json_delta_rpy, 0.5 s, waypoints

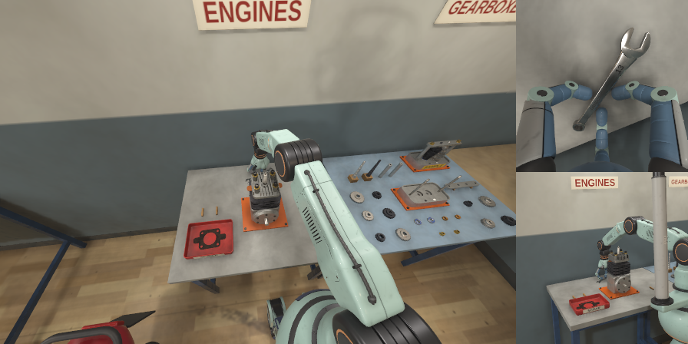R 647 104 -1, 0 0 -100, 91 41 0, 32, tips 0 -24 132, 21 12 132, -21 12 132. Base. Head -8 50. Camera 47 199 744, 64 -9 -77, -14 -99 0

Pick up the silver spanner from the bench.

{"arm": {"position": {"x": -0.3, "y": -0.1, "z": -0.7}, "grip": 0.14, "thumb": {"thumb_x": 0.0, "thumb_y": 6.4, "thumb_z": 0.0}, "index": {"index_x": -5.6, "index_y": -2.7, "index_z": -0.1}, "middle": {"middle_x": 5.5, "middle_y": -2.7, "middle_z": -0.1}}, "base": {"forward": -0.1, "left": 0.0, "turn_left": 0.0}}
